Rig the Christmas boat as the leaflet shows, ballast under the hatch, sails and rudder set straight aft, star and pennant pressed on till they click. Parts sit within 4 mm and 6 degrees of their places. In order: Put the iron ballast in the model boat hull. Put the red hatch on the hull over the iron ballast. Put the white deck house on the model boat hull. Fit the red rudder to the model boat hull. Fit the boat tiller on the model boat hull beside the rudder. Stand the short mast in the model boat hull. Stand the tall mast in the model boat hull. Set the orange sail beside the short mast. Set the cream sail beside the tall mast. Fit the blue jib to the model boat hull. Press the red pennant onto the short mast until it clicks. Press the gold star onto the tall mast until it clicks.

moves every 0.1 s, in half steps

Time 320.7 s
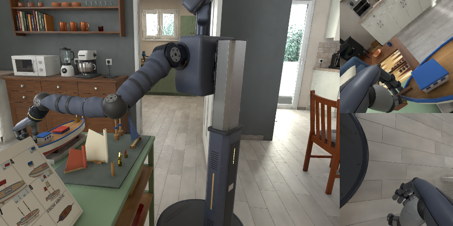C516 R592715613551581471446556563031t515524624i521570625m504570625r488570622l472573610e595587589 L348599486499600502599501486003t515464625i524446626m506445626r489458556l478458551e448550458

Lt501492498i499504499m500504498
Lt499500500i500501500m500501500
Lt500501500i500498500m500498500
Lt500502500i500497500m500497500
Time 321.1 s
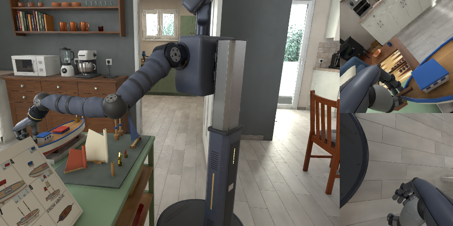C516 R592715613551581471446556563031t515524624i521570625m504570625r488570622l472573610e595587589 L348599486499600502599501486006t514466625i524445626m506445626r489458556l478458551e448550458

Lt500503500i500496500m500496500
Lt500507500i500492500m500492500r500501502l500501502
Lt500507499i500491499m500492499r501503503l500501504
Lt500504499r500502506l500501503
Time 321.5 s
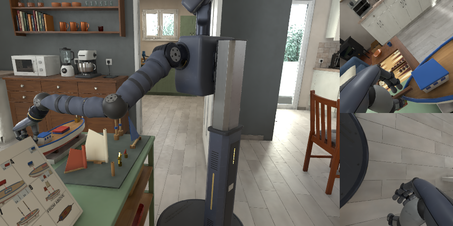C516 R592715613551581471446556563031t515524624i521570625m504570625r488570622l472573610e595587589 L348599486499600502599501486019t514471625i524437626m506437625r490459558l478459553e448550458

Lm500497500r500501504l501501505
Lr500500503
Lr500500502l501501504
Lr500500502
